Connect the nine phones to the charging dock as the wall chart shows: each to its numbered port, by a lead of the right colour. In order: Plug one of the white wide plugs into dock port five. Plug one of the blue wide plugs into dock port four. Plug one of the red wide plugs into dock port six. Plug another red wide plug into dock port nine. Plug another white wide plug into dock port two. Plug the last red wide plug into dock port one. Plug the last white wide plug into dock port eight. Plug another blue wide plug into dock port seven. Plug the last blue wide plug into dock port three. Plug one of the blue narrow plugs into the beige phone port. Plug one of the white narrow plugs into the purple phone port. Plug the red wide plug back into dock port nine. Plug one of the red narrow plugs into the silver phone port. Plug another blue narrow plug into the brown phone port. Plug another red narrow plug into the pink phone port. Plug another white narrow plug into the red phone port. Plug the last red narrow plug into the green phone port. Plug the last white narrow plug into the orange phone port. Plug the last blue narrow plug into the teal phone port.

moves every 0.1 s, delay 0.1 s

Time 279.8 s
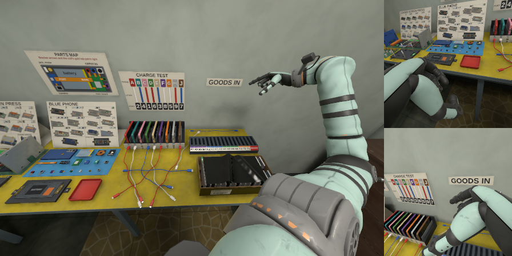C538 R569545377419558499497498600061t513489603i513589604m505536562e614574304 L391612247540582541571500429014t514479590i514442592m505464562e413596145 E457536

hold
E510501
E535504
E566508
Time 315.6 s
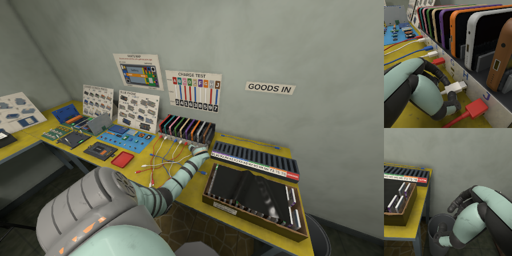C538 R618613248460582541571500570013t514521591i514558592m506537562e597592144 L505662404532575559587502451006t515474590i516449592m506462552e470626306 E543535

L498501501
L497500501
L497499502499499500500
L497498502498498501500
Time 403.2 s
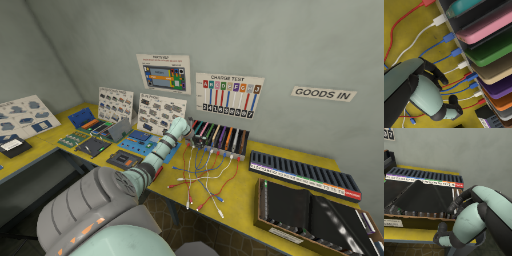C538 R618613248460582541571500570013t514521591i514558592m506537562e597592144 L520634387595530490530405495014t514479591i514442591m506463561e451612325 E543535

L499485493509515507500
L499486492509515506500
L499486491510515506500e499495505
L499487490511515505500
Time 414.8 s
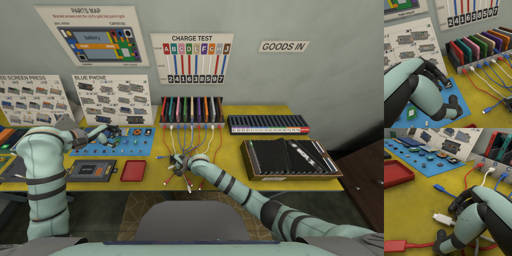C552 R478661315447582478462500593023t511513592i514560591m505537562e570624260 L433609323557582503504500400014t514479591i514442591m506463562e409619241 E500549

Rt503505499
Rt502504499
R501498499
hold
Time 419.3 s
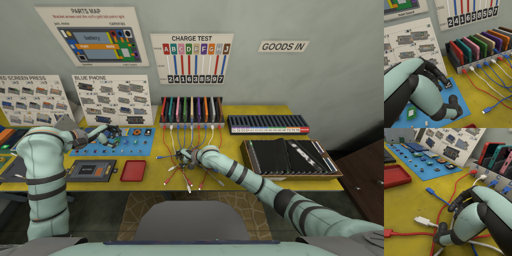C552 R488654317450582473452500588013t514522591i514559592m505537562e583619267 L433609323557582503504500400014t514479591i514442591m506463562e409619241 E500549

Rt500502500i500498500m500500501
Rt501508498i501493498m500500499
R499500498t500502500i500498500m501500500
R491505495t500502500i500498500
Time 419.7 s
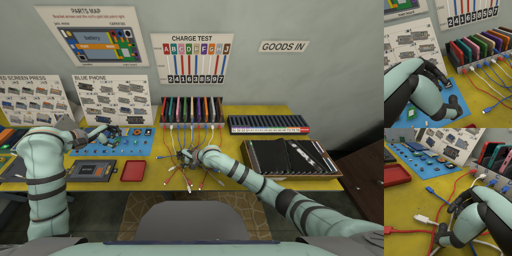C552 R489654317450582473452500588010t514523590i515555591m505536562e583619267 L433609323557582503504500400014t514479591i514442591m506463562e409619241 E500549

R482510491t501505498i501495498m500500498
R479513489t501500501i500501501m499500501
R481514489t500501500i500499500m499500500
R488513492t500498502i499504502m500500502
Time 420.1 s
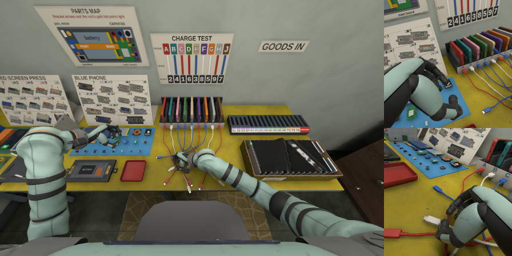C552 R481659314450582472452500588004t515527590i515551590m505536561e576622265 L433609323557582503504500400014t514479591i514442591m506463562e409619241 E500549

R495511496t500499501
R500506499
R501501499
hold
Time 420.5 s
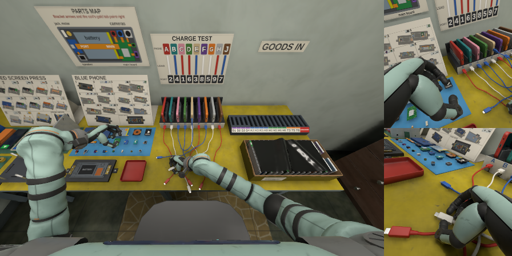C552 R478663313449582473452500588007t515526590i515553591m505536562e574622264 L433609323557582503504500400014t514479591i514442591m506463562e409619241 E500549

Rt499499500
Rt499503500i500498500
Rt499505500i500496500
Rt500504500
Rt500499500i501495500
Ri500497500
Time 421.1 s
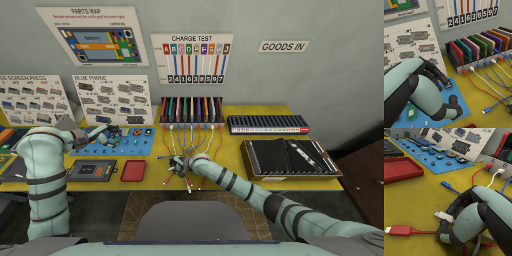C552 R478663313450582473452500588004t515527591i515551591m505536563e574622264 L433609323557582503504500400014t514479591i514442591m506463562e409619241 E500549

Rt500505497i501494497m500500499
Rt501514493i502489493m500500497
Rt502519490i504485490
R501499499m500500497
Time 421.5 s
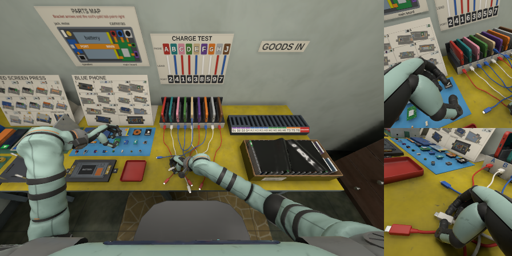C552 R478663313450582473452500588003t516527590i515548591m505537561e574622264 L433609323557582503504500400014t514479591i514442591m506463562e409619241 E500549

R501496499m500500497
R501492500t501518490i503484490
R503487500t501517491i503485491m500500497
R505483500t500512494i502489494
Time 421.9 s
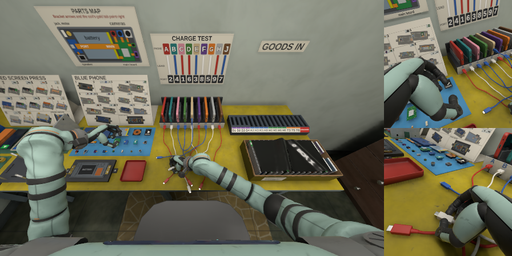C552 R479661313450582473452500588002t516528590i516548591m505537558e575622264 L433609323557582503504500400014t514479591i514442591m506463562e409619241 E500549

R507481501t500509496i501492496m500500497
R508482502
R505489501m500500498
R502496500i501492495m500501498
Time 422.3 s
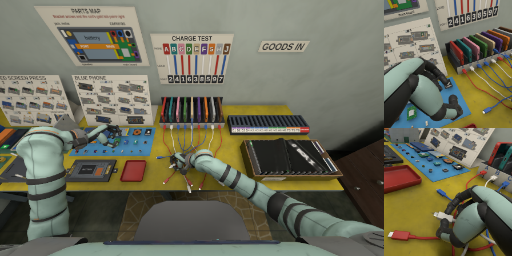C552 R481654314450582473452500588002t515528590i516549592m505537555e577622265 L433609323557582503504500400014t514479591i514442591m506463562e409619241 E500549

R501498499
hold
hold
R512497497497504499500
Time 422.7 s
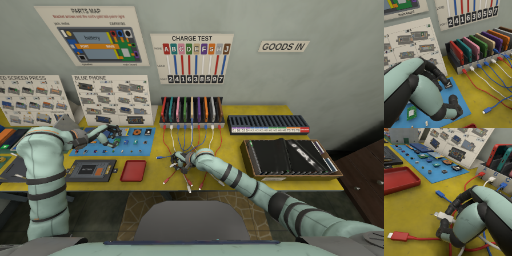C552 R481653314450582473452500588002t515528591i516549592m505538553e577621265 L433609323557582503504500400014t514479591i514442591m506463562e409619241 E500549

R523494496494509497500
R527493495492512497500
R528493495490513497500t501510495i501490494
R528493495489514498500t502512494i502488493
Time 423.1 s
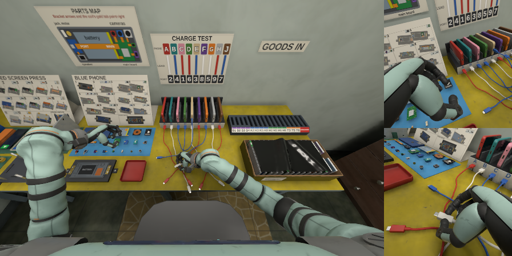C552 R491652312449581472465511593002t515528591i516549592m505538553e582623259 L433609323557582503504500400014t514479591i514442591m506463562e409619241 E500549

R528494495489515498500t502514492i503487491
R528494495489514498500t502516491i503485490
R528493495489514499500t502517490i504484489
R529493494489514500500t502518489i504483488
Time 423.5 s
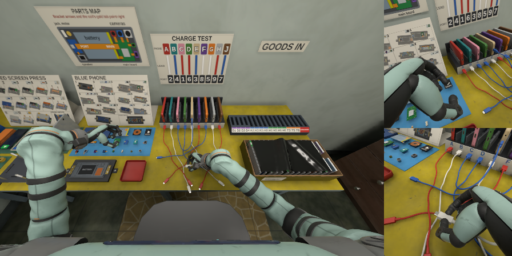C552 R501649311445578470484525595002t515528591i515549592m505538553e585623254 L433609323557582503504500400014t514479591i514442591m506463562e409619241 E500549

R529493494489514501500
R528493495489514502500
R529494495489514502500
R529494495489514502500
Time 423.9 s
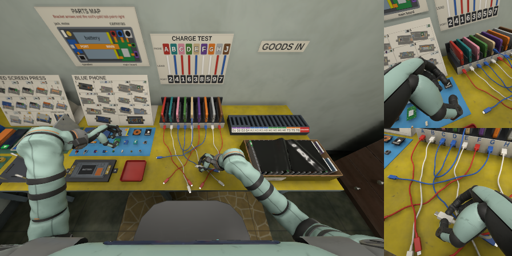C552 R515646308436571471506543590002t515528591i515549592m505538553e592622246 L433609323557582503504500400014t514479591i514442591m506463562e409619241 E500549

R528493496489514503500
R528492498490514504500t501516491i503485490
R527491502490514504500t501515492i503486491
R522489509490514505500t500510495i502490494m500500499
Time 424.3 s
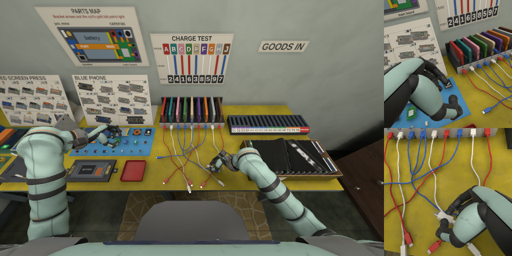C552 R526644307427564474521556580002t515528591i515549592m505538553e597621242 L433609323557582503504500400014t514479591i514442591m506463562e409619241 E500549

R517487516490514506500t500508496i501492495
R510487521491514506500
R502489523491515506500
R497490524492515507500t501510495i502490494
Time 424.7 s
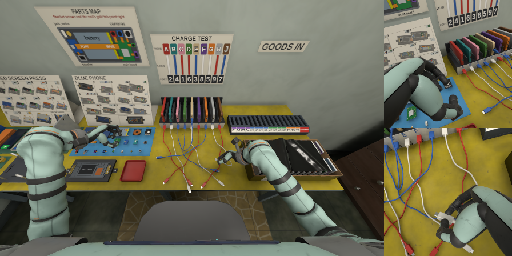C552 R533638316416552483532571563002t514528590i515549592m506538552e600618248 L433609323557582503504500400014t514479591i514442591m506463562e409619241 E500549

R494490525493514508500t502512494i503488493m500500501
R493490524493514508500t502514493i503487492
R493491523493515508500t502515491i503485490
R492492523494515509500t502517490i504484489
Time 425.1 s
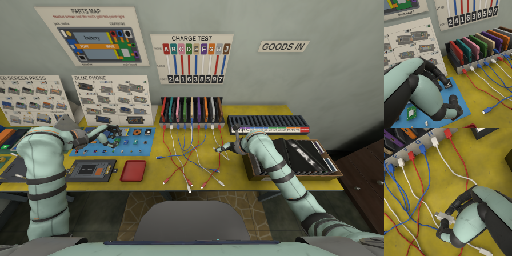C552 R530635326409542495535580548002t515528590i515549592m505538553e597619254 L433609323557582503504500400014t514479591i514442591m506463562e409619241 E500549

R491493524495515510500t502518489i504483488
R491496524495515510500e480506508
R489497523496514510500e478506507
R488499522496514510500e477506505
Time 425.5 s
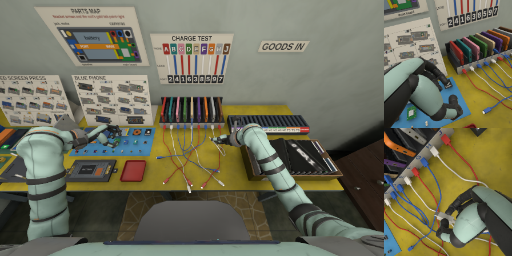C552 R526632337405529513531589533002t515528590i515549592m505538553e590620259 L433609323557582503504500400014t514479591i514442591m506463562e409619241 E500549

R487501522497515510500
R486504521498515510500
R486506521498515511500e482503503
R486507521499515511500e487501504
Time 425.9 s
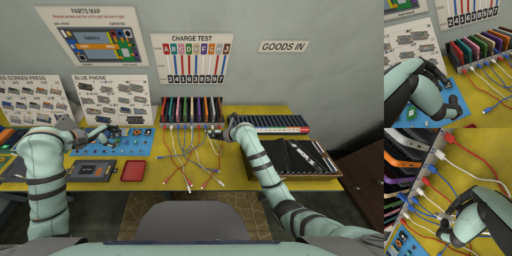C552 R521633348406515532523595522002t515528590i515549592m505538553e580623261 L433609323557582503504500400014t514479591i514442591m506463562e409619241 E500549

R487508520499515511500e489501504
R488508521500515511500e489500505
R490508522501515511500
R492508523501513509500
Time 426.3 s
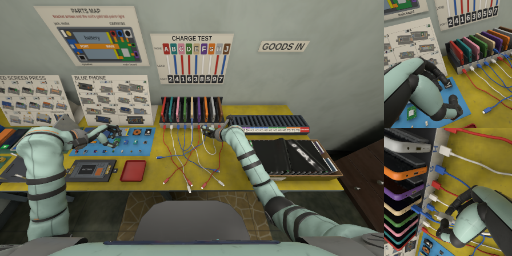C552 R515636359415500552510598516002t515528591i515549592m505538553e575623263 L433609323557582503504500400014t514479591i514442591m506463562e409619241 E500549

R495508523501510507500
R498505519501506504500
R501503514
R502501507t502516491i504484490
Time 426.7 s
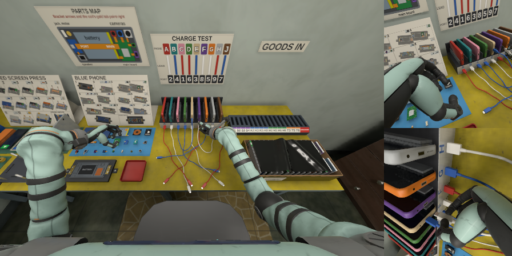C552 R513639369423490564501599516002t515528591i515549592m505538553e568622266 L433609323557582503504500400014t514479591i514442591m506463562e409619241 E500549

Rt501512494i503488493m500500499
R501498499t500508496i502491495
hold
hold
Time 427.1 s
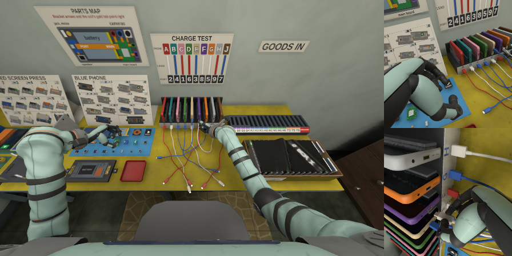C552 R513640371424490564502599517002t514528591i515549592m505538552e567621268 L433609323557582503504500400014t514479591i514442591m506463562e409619241 E500549

hold
hold
hold
R501498503493503501500
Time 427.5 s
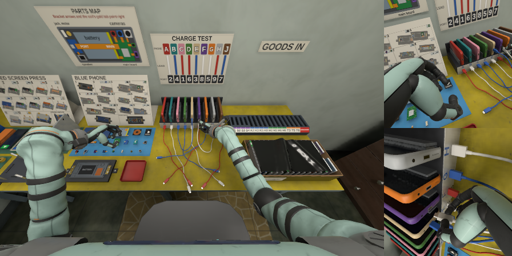C552 R513640371424491564502599517002t514528590i516549592m506538552e567621268 L433609323557582503504500400014t514479591i514442591m506463562e409619241 E500549

R502498507487505501500
R502498505491503500500
R501499502497501500500
R501499501
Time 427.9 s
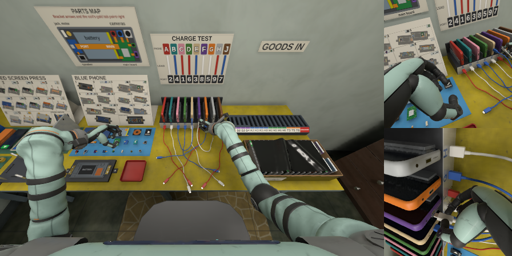C552 R513640373427498568501600505002t514528590i516549592m506538552e565620271 L433609323557582503504500400014t514479591i514442591m506463562e409619241 E500549

R501498502
R500498502
R498499501
R499500500
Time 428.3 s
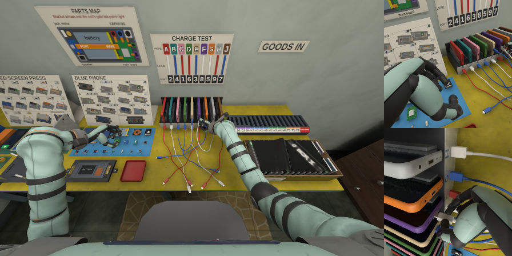C552 R513640374427498568501600504002t514528590i516549592m506538552e565619273 L433609323557582503504500400014t514479591i514442591m506463562e409619241 E500549

R500501500
R501501500499499500500
R501501500497498500500
R502499500493495500500t503509496i501491494m500500501
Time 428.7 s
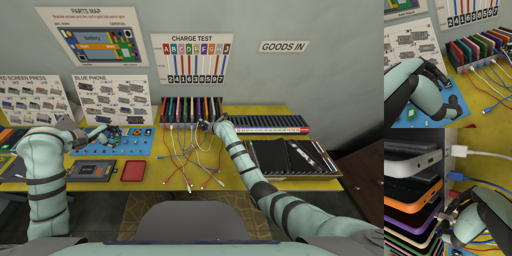C552 R513641375427498568501600504003t513528590i516549592m506538552e565619273 L433609323557582503504500400014t514479591i514442591m506463562e409619241 E500549

R503496500489492499500t503511495i501489493
R503495501488492499500t504513494i502488492
R503495501491494500500t503515492i501487491
Rt504516491i499486490
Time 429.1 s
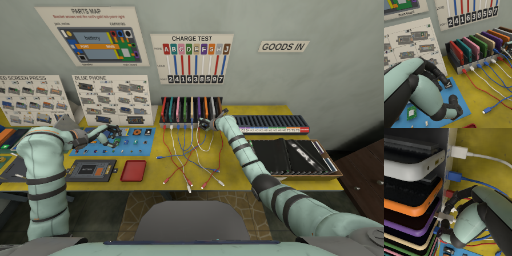C552 R513641375421508560502599490002t513528590i520548592m505538553e567615279 L433609323557582503504500400014t514479591i514442591m506463562e409619241 E500549

R501498501501499500500t504518490i501484488
R500498500502500500500
hold
R500499500
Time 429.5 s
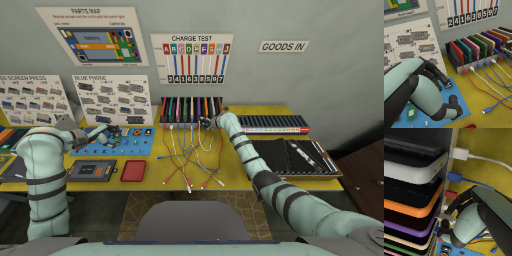C552 R513640375419509558503599488002t514528590i516548592m505538553e567614281 L433609323557582503504500400014t514479591i514442591m506463562e409619241 E500549

hold
hold
hold
hold
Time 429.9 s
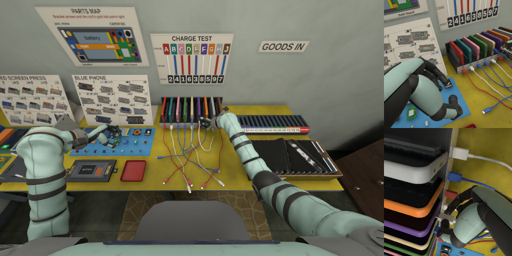C552 R513640375419509558503599488002t514528590i516548592m505538553e568614281 L433609323557582503504500400014t514479591i514442591m506463562e409619241 E500549

hold
hold
hold
Rt505524484i504479482
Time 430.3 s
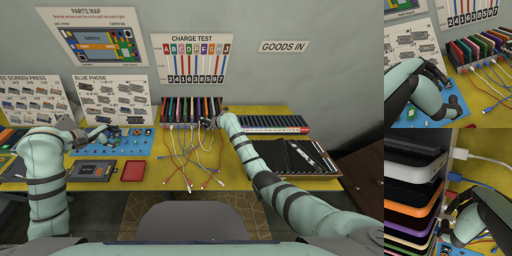C552 R513640375419509558503599488002t514528590i516548592m505538553e568614281 L433609323557582503504500400014t514479591i514442591m506463562e409619241 E500549

Rt506525482i505477480
R500498501497502501500t506527482
R500498503494504501500t506527481
R500499504492504501500
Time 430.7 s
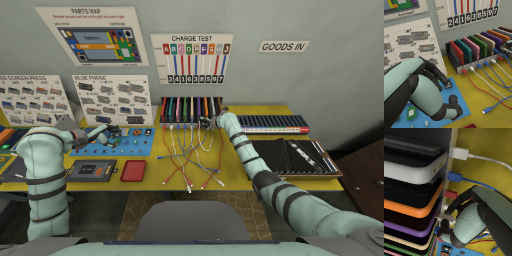C552 R513640375420510560502599485002t514528591i516548592m505538553e567614282 L433609323557582503504501400014t514479591i514442591m506463562e409619241 E500549

R500499505492504501500
R500499505495503501500
R501500506
R501500506
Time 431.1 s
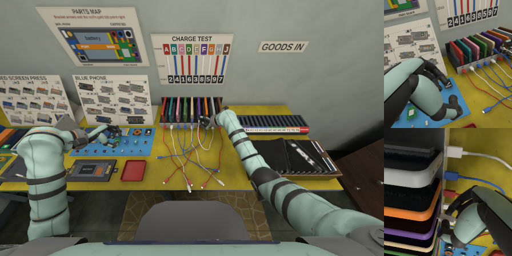C552 R513640376423514562500597477002t513528591i515549592m505538553e566613284 L433609323557582503504501400014t514479591i514442591m506463562e409620242 E500549

hold
hold
R500499502t504515492i503486492
R500498499t501500500i500499500
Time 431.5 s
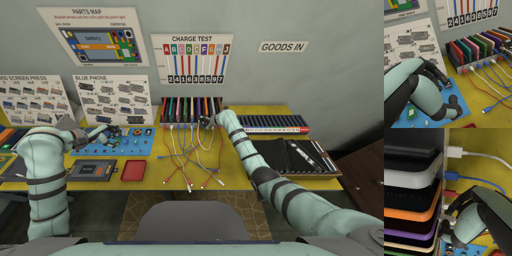C552 R514640377423514563499597477002t513528591i515549592m505538553e566613284 L433609323557582503504501400014t514479591i514442591m506463562e409620242 E500549

Rt500499500i500501500
Rt500498500i500502500
Rt500497500i500503500
R501497497502500501500t500497500i500503500
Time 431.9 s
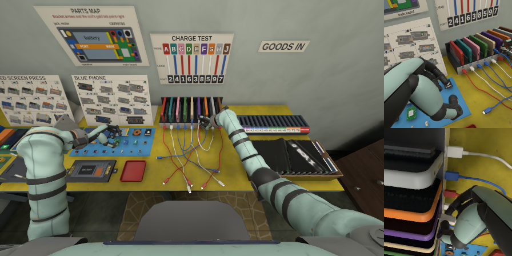C552 R513640376423515562499597476005t513526591i515551592m505538553e566613282 L433609323557582503504500400014t514479591i514442591m506463562e409619240 E500549

R501498493506498500500t500496500i499505500m500499503
R500500490510495500500t501498500m500500505
R500500488512494501500m500500505
R501499488511495501500t502501500m500500505
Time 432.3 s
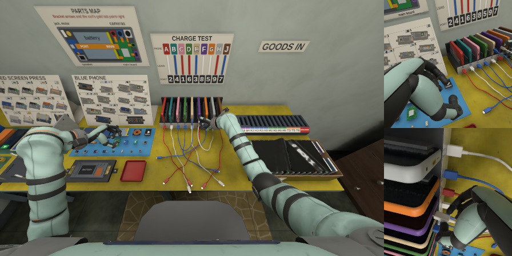C552 R513640373420508560500599487010t513523591i514555592m505537556e567615279 L433609323557582503504500400014t514479591i514442591m506463562e409619241 E500549

R501499492507497500500m500500504
Rm500499504
hold
hold
R500497500t500504500i501494500
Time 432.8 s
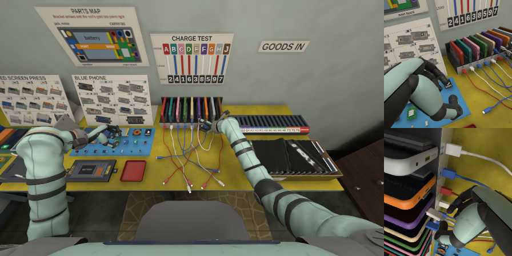C552 R513640370418503557500600495009t514524591i514556592m505536562e568618275 L433609323557582503504500400014t514479591i514442591m506463562e409619241 E500549

R500495499
Ri501494500
Ri500496499
R501498501499500500500t500501500
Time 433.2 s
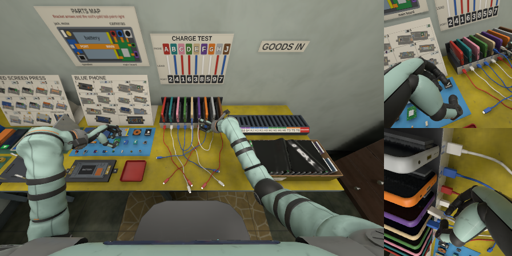C552 R513639370418503557500600495003t515528591i515550592m505536562e568618275 L433609323557582503504500400014t514479591i514442591m506463562e409619241 E500549

R501499502498500500500t500501500
R501499503497500501500t500503500i500499500
R502499504497500501500t500501498i500497499
R502499505t501507496i502492496m500500498
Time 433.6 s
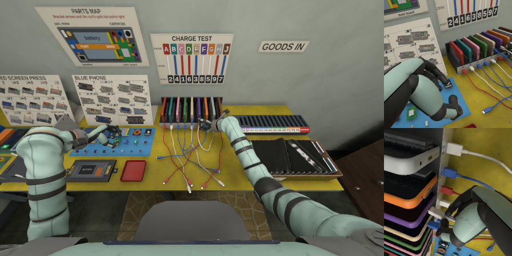C552 R513639371418504557500600492001t515529591i515548591m506536562e568617277 L433609323557582503504501400014t514479591i514442591m506463562e409619241 E500549

R501498506t502512493i503486493m500500497
Rt502513493i503486493
Rm500500497
Ri503488493m500500497
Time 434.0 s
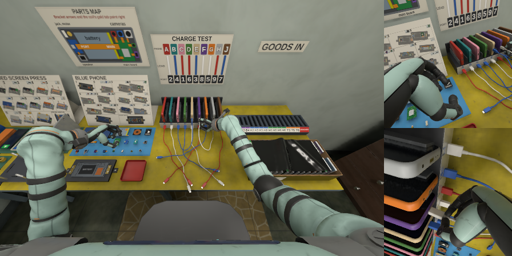C552 R513639372418505557500600491000t515530590i516546591m506536560e568616278 L433609323557582503504501400014t514479591i514442591m506463562e409619242 E500549

Rt501511494i502489494
R500499504500500500500t501508496i502491496m500500497
Rt501507497i501493497
R500499504t501506497m500500497
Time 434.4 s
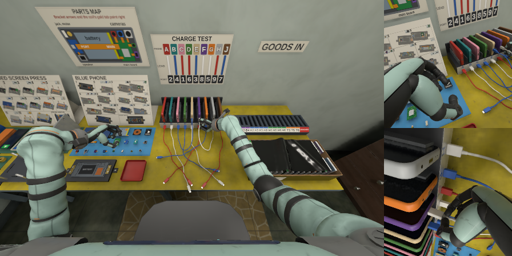C552 R513639372418505557500600491000t515530590i517546591m506536556e568616278 L433609323557582503504501400014t514479591i514442591m506463562e409619242 E500549

R500499505500500500500i499494497
R500500504t501505498i501495498m500501498
hold
hold
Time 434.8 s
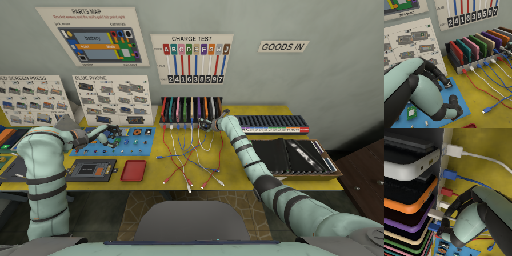C552 R513640372418505557500600491000t514530590i516546591m506537553e568616278 L433609323557582503504501400014t514479591i514442591m506463562e409619242 E500549

hold
R500499502t501504498i500496499
R500499500t501500499i500501500m500499504
Rt501495500i499508501m500499508
R502498499t501493501i499510501m500500507
R511497492t500494500i498510501m500500505
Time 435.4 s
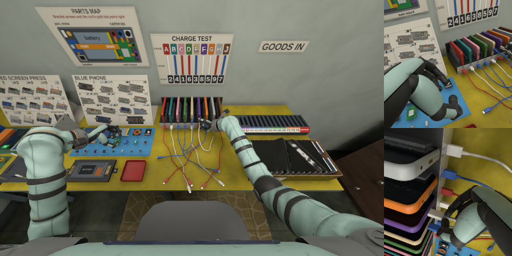C552 R513640372418505557500600490002t515528590i515549591m506536558e569617277 L433609323557582503504500400014t514479591i514442591m506463562e409619241 E500549

R519496484500499500500i499505500m500500503
R521493481500495497500
R518490482501490494500
R512488485502486492500i500499500
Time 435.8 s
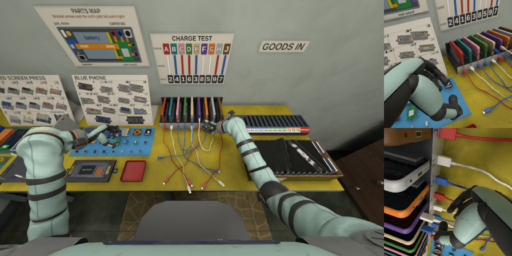C552 R520638366417507555502600490011t514523590i514556591m506536562e574618273 L433609323557582503504500400014t514479591i514442591m506463562e409619241 E500549

R507488488502484491500
R505487489502484490500
R503487487503484490500
R502489486503484491500
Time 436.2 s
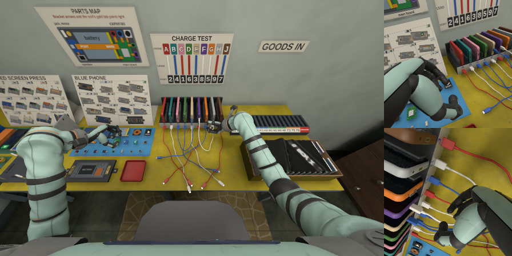C552 R523634360408518536517598495010t514523590i514556591m506536562e581615275 L433609323557582503504500400014t514479591i514442591m506463562e409619241 E500549

R502490485504484491500
R503492484505484491500
R502493484505484492500
R502494484505484492500
